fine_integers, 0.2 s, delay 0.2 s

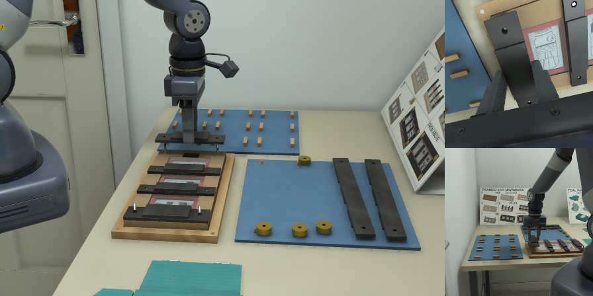R 421 -36 66, -1 0 -100, -59 -81 0, 34. Base. Camera -37 -962 480, 45 80 -40, 86 -50 -2
42105,-3580,6577,29852,-9719,-137,3447,0,0,0

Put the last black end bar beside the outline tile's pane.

42249,-3586,6564,29859,-9713,-133,3048,-6,4,0
